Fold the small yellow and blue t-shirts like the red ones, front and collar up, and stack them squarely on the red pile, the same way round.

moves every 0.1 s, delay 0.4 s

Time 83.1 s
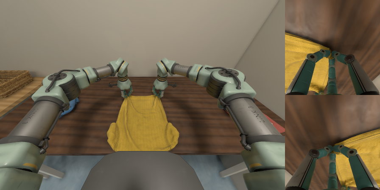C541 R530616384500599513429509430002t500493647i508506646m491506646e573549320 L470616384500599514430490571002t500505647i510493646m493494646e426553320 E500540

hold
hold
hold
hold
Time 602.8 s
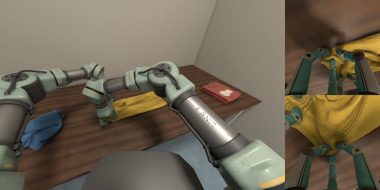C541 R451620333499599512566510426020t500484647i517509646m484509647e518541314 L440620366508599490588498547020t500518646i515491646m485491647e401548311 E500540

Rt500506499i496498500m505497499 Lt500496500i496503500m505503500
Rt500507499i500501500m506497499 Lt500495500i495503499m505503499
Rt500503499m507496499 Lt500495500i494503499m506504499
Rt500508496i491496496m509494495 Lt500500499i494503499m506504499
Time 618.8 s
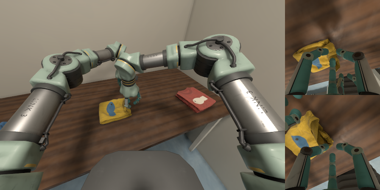C541 R483596345499599512567510426025t500480646i518510647m482510646e550523316 L472596377507599490588499547024t500520647i517490647m483490646e435536320 E500540

hold
hold
hold
hold
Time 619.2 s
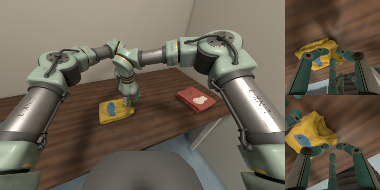C541 R483594345499599512567510427025t500480646i518510647m482510646e549522316 L471594377507599490588499547024t500520647i517490647m483490646e435535320 E500540

L501498499
hold
hold
L501499498
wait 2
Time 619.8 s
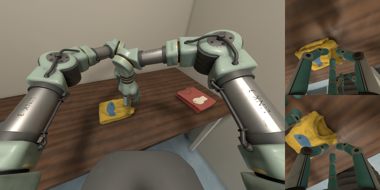C541 R483594345499599512567510427025t500480646i518510647m482510646e549522316 L472594377507599490588499547024t500520647i517490647m483490646e436535320 E500540

R500499499500503501500t500494500i505503500m495503500 L500499498500501500500t500506500i505497500m495497500
R499499498500507501500t500490500i508505500m492505500 L499500497500503500500t500512500i510494500m490494500
R498500498500512502500 L498500497500506499500
R498501497500516503500 L497501496500508499500
R498502497500519503500 L496501496500509499500i503499500m497498500
R498502497500521504500 L496502496500510499500
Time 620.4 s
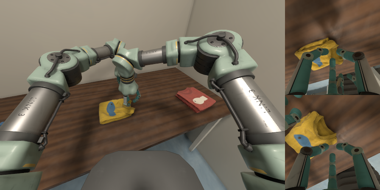C541 R483594345498599512566510425030t500477647i520511647m480511646e549522316 L472594377507599490588499547030t500524647i520488647m481489646e436535320 E500540

R497501497500522504500 L497502496500510499500
R497501497500522504500 L497502496500510499500
R497502497500522504500 L497502497500510499500
R497502496500522504500 L496502497499510499500
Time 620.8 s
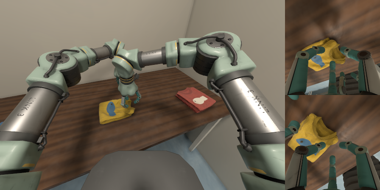C541 R482595344498599512550512414043t500470647i526515647m474515647e549523316 L471595377507599489592498538047t500532647i527484647m473484646e435535320 E500540

R498502497500522504500 L497502497499510499500
R498502497499522504500 L497502496500510499500
R498503497499522504500 L497502496500510499500
R498503497499522504500 L497502496500510499500
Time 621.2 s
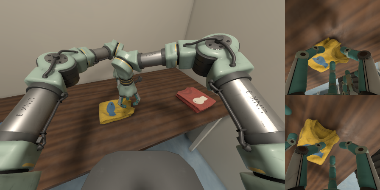C541 R481596344496599513525513404044t500470647i526515647m474515647e549524317 L469596376507599488596496527048t500532647i528484647m472484646e434536320 E500540

R498502497500522503500 L497502497500511499500
R498502498500522503500 L498502497500511499500
R498502497500522504500 L498503497500511499500
R498503497500522504500 L498503497500510498500
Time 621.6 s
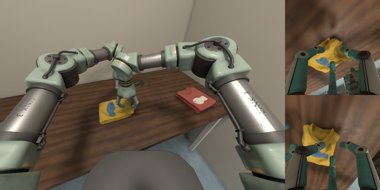C541 R480597343495599513498513401044t500470647i526515647m474515647e549526317 L468597376507599487599495515048t500532647i528484647m472484646e433536320 E500540

R499503498500522504500 L498503497499510499500
R498503498500522504500 L498502497499510499500
R498503498500522504500 L498503497500510499500
R498504498500521504500 L498504496500510499500
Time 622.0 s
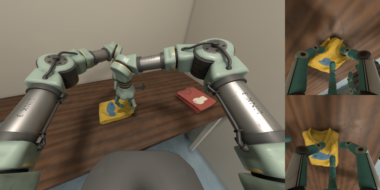C541 R479599343495599514472512405044t500470647i526515647m474515647e549527318 L467599375506599486600494502048t500532647i528484647m472484646e432537320 E500540

R497510497500517503500 L497510495500508499500
R495516496500512502500 L495516495500505499500
R495521497 L494521495
R495522499 L495522496500501500500
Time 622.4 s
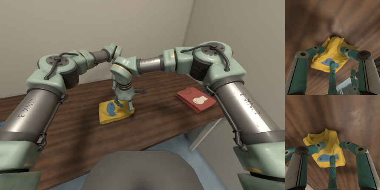C541 R478600342494599516447510416044t500470647i526515647m474515647e549529318 L466600375506599484599492490048t500532647i528484647m472484646e432538320 E500540

R497518499 L497518497
R499513499 L499513497
R500507499 L500507498
hold
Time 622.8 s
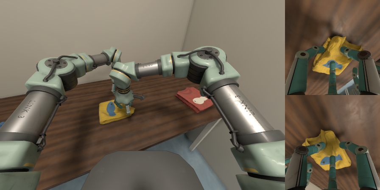C541 R476606342494598516436509424044t500470647i526515647m474515647e547534319 L464606374506598484598491484048t500532647i528484647m472484646e429541320 E500540

hold
hold
hold
hold
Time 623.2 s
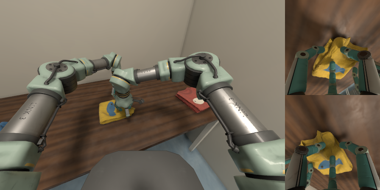C541 R475611342494598516436509424044t500470647i526515647m474515647e546536320 L464611374506598484598491483048t500532647i528484647m472484646e429543320 E500540

R502498499
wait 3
R501503499 L501503498
R501507499 L501507498
R501511499 L501511498
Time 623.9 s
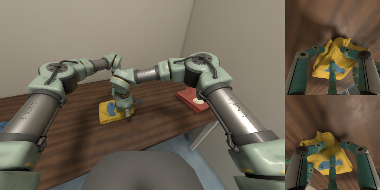C541 R475611342494598517436509424044t500470647i526515647m474515647e546536320 L464611374506598484598491484048t500532647i528484647m472484646e429544320 E500540

R500512499 L501512498
R500512499 L500512498
R500512499 L500511498
R501512499 L500511498
R501511499 L501511498
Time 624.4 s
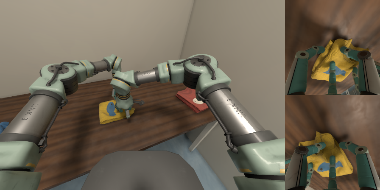C541 R476614342494598517436509424044t500470647i526515647m474515647e546538320 L464614374506598484598491484048t500532647i528484647m472484646e429546320 E500540

R501508499 L501508498
hold
Lm499499501
Rm499501501
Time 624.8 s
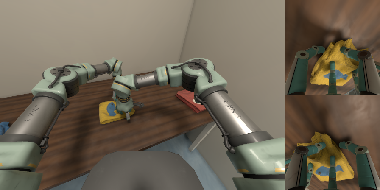C541 R475619342494598517436509424043t500470646i526515647m474515646e546541321 L464619374506598484598491484048t500532647i528484647m473484646e429548321 E500540

hold
hold
Ri499499500 Lt500499500i499500500
R501501500t500504501i495497500m504499501 Lt500495500i495503500m503501501
Rt500505500 L501501498
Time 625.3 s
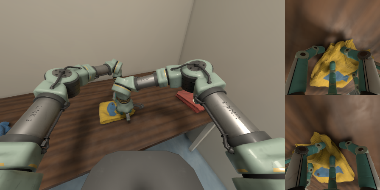C541 R475619342494598517436509424043t500470646i526515647m475514646e546542321 L464619374506598484598492484047t500532647i528484647m473485646e429549321 E500540

Rt500505500i495497500m504498500 L501501497t500495500i495503500m503502501
R501502500t500506500i495497500m505497500 Lt500495500i495503500m504502500
Rt500506500i495497500 L501502497t500495500i495503500m504503500
R501502500t500506500i495497500m505497500 Lt500495500i495503500m504503500
R501503500t500506500i495497500m501499500 L502502497t500494500i495503500m501501500
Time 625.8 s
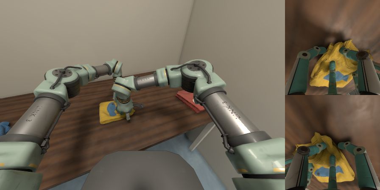C541 R475619343493598517436509424036t500474647i521512647m477514647e546542321 L464619374506598484598492484040t500527647i523487647m474485647e429549321 E500540

Rt500507499i495497499 L502502497t500494500i495503500m499500500
R502503501t500507499i495497499 L502503497t500494499i495503499
Rt500502499i495497500 Lt500493499i494503499
R501503500i496498500m500499500 L501503497i495503499
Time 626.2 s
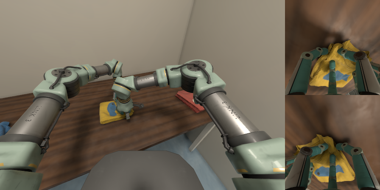C540 R475619343493598517436509424026t500479648i515509647m479513647e546542322 L464619373506598484598492484031t500522647i518490647m476486647e428549321 E500540

R500503500i495498500 L501503496t500494500i495503500m498501501
Ri495497500 Lt500494500i495503500
R501504501i495497500 L501503496t500499499i494503499
Ri494497499 Li493504499
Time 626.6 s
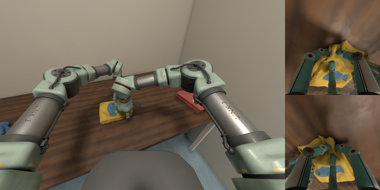C541 R475619343493598517436509424021t500482647i511506647m479514647e545542322 L464619373506599484598492484025t500517647i514492647m476484646e428549321 E500540

R501504501i494496499 L501504497i493504499
Ri497498499 L501504497i493504499
R500504501t500513494i484490488m515490493 L502504496i493505499
R500504501t500524486i471483473m528482482 Li494504498
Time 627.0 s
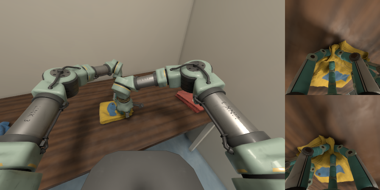C540 R475619344493598517436509424018t500482647i506504648m479514646e545542322 L464619373506599484598492484022t500516647i510494648m476484646e427549321 E500540

Rt500531480i467480463m535478472 Lt500487494i482511487m514510494
Rt500529481m530481475 Lt500475486i470518472m528518484
Lt500468478i463522459m537522474
Ri468481465 Lt500470480i465523461m531518478
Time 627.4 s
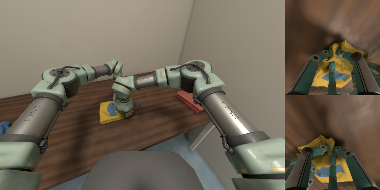C540 R475620344493598517436509424008t500485645i500502645m485510644e545543322 L464620372506599484598492484019t500517647i506496649m476484646e427549321 E500540

hold
L501502498m528516479
hold
hold
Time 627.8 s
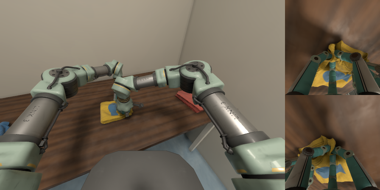C540 R475620344494598517436509424005t500486645i500501645m486509643e545543322 L464620372506599484598491484008t500513645i502496647m484491642e427549321 E500540

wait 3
R501498499 L501498498
R501494498 L500494499499500500500
R500487498 L500487499
R500481497501500501500 L499481499
R500475496 L499475498499500499500m528516479
R499473495 L498473497
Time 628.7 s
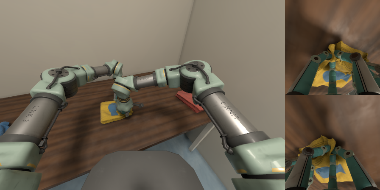C541 R475619344494598517436509424005t500486645i500501645m487509643e545542321 L464619372506598484598491484008t500513645i502496646m484491642e427548321 E500540

R497472496 L497472498
R496473496501501500500 L495473498499500500500
R494474496 L493473497
R493474494 L491474496
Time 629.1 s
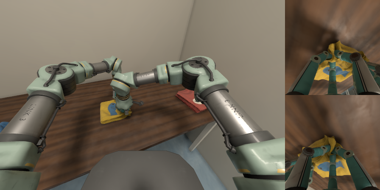C541 R474612343493598518436509424005t500486645i500501645m487509643e546537320 L464612371507598482598490484007t500513645i502496646m485491642e427544320 E500540

R492474494 L490474495
R491475494 L490475495499500500500
R491477494501500501500 L491477495
R493480495 L493480496
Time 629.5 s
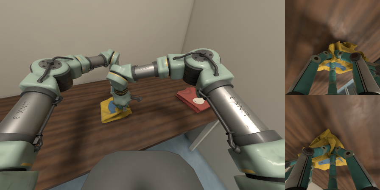C541 R472603342493598519435510424005t500486645i500501645m487509643e544532319 L462604371507598481598490484007t500513645i502496646m485491642e426539319 E500540

R495484496 L495484497
R497489497 L497488497
R499493497 L498493497
R500496498
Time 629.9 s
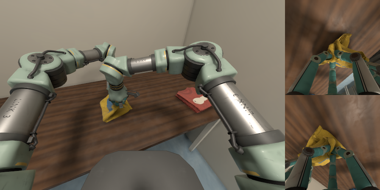C541 R469596340493598519435510424005t500486645i500501645m487509643e542527317 L458596370507598481598490484007t500513645i502496646m485491642e424534317 E500540

hold
hold
hold
hold
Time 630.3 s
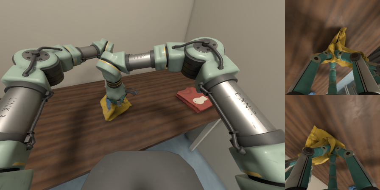C541 R468593340493598519435510424005t500486645i500501645m487509643e541525316 L457593370507598481598490484007t500513645i502496646m485491642e423532317 E500540

hold
hold
hold
R501499499
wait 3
R501501502500498500500 L499501501500498500500
R502503505500496500500 L497504503501497501500
R502507510501494500500 L495507506501494501500
R502510513501493500500 L494510508502493501500
R502512516501491501500 L492513509502491501500
R503514517501490501500 L492514509503490502500
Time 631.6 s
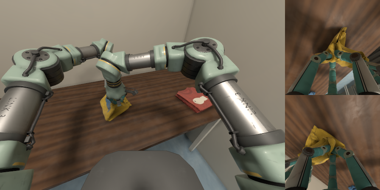C541 R468594341492598519437510423005t500486645i500501645m487509643e541526317 L456594370507598481598490485007t500513645i502496646m485491642e423533317 E500540

R503515517501490501500 L491515509503489502500
R503516516501489500500 L492516508503489502500
R503516516501489500500 L493518507503489502500
R503517515501489501500 L494518506503489502500
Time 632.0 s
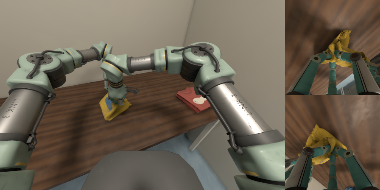C541 R468598346490598519445511417005t500486645i500501645m487509643e542530318 L454598374508598484599491495007t500513645i503496647m485491642e423536317 E500540

R503518514501490501500 L495519505503489501500
R503519513502490501500 L495519505503490501500
R504519512502490501500 L495520504502490502500
R503519511502490502500 L496520503502490502500
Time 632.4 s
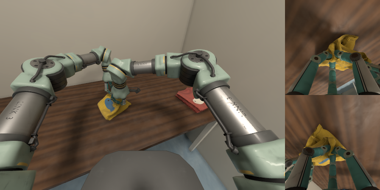C541 R469604352487597518456511411005t500486645i500501645m487509643e543535319 L451605377507599488599494508007t500513645i503496647m485491642e422540318 E500540

R503518510502491502500 L497518502502491502500
R503516508501493501500 L498516500502493501500
R502512505501494501500 L499512499501494501500
R502508502 L499509499501496501500
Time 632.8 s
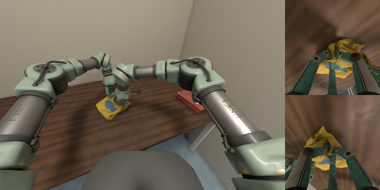C541 R470611357484597518467512406005t500486645i500501644m486509643e544541321 L449612380507599492598495520007t500513645i503496647m485491642e420545318 E500540

R502504501501498500500
hold
hold
hold
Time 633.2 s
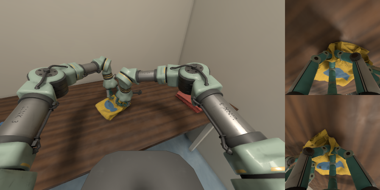C541 R470616359481597518474513404005t500486645i500502644m486509643e545545321 L448617380506600494596496527007t500513645i503497647m486491642e419548318 E500540

R501499501
R501499503
R501499505
R501499505
R501498504
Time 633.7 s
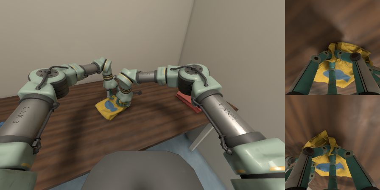C541 R470617360481597518475513404005t500486645i500502644m486509643e545546321 L448618380506600494596496528007t500513645i503497647m486491642e419548318 E500540

L501499498
hold
hold
hold
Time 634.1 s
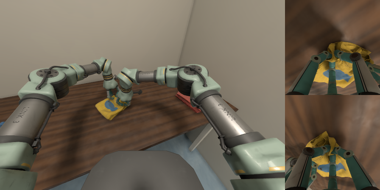C541 R470617362481597518475513404005t500486645i500502644m486509643e544546321 L448618380506600494596496528007t500513645i503497647m486491642e419548318 E500540

hold
Rt500523485i474483472m526484480
Rt500507495i494495491m511493494
R502498498t500489501i519509501m493504502
R502497498t500483502i526514502m487507503
R503496498t500482503i528516503m483508504
R503496497t500491501i515509502m490505502
R503496497t500498500i505503501
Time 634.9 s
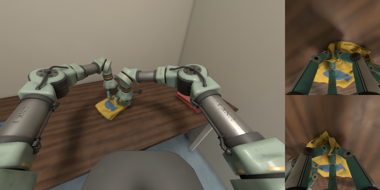C541 R470617362481597518475513404006t500486645i501502644m487509643e544546321 L448618380506600494596496528007t500513645i503496647m486491642e419548318 E500540

R503496497
R503495497t500501500m501499500
R504494496t500504499i495497498m506496498
R504493496501500502500t500501500i499500500m500499500
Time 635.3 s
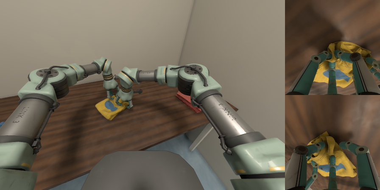C541 R471616362481597518475513404048t500468647i528516646m473516646e545545321 L448618380506600494596496528007t500513645i503496647m486491642e419548318 E500540

R504492496502500503500t500499500
R504490497503500504500
R503489496504500504500
R502489497m500501500
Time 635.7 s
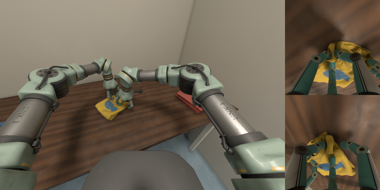C541 R472615361481597518475513404042t500471646i526515646m475514646e546544321 L448618380506600494596496528007t500513645i503496647m486491642e419548318 E500540

R501491498
R501494499
hold
hold
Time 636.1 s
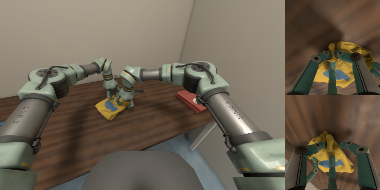C541 R472612360477595522474516405046t500469646i526516647m473515646e551543321 L448618380506600494596496528007t500513645i503496647m486491642e419548318 E500540

R501498499
hold
hold
R500500501500497500500
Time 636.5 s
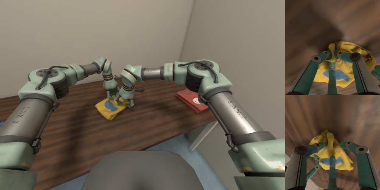C541 R472610360477595523474516405046t500469646i526516647m473516646e551542321 L448618380506600494596496528007t500513645i503496647m486491642e419548318 E500540

R500501504500495500500
R499503506500493500500
R499504506500493500500
R500505504500493500500
R500505503500493501500
R500508502500495501500
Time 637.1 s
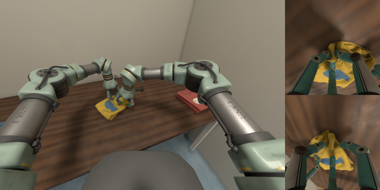C541 R472611361476595521478516404046t500469646i526516647m473516646e551543322 L448618380506600494596496528007t500513645i503496647m486491642e419548318 E500540

R500511501500496500500
R500515500
R501516499
R501511499
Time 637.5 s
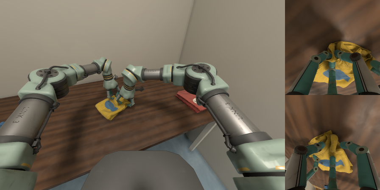C541 R472613363474595519486516402046t500469646i526516647m473516646e550546322 L448618380506600494596496528007t500513645i503496647m486491642e419548318 E500540

hold
hold
hold
Rt500504500i497498500m504498500
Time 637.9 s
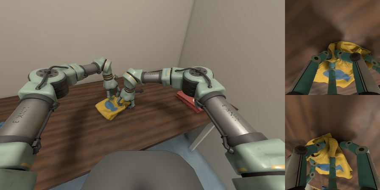C541 R472618363474595518488516402046t500469646i526515646m473516646e550549322 L448618380506600494596496528007t500513645i503496647m486491642e419548318 E500540

R500501499
Rt500504500i497498500m504498500
R500501500t500504500i497498500m504497500
Rt500504500i497498500m504497500
R500500500t500504500i497498501m504497500
R500500499t500504500i497498501m505497500
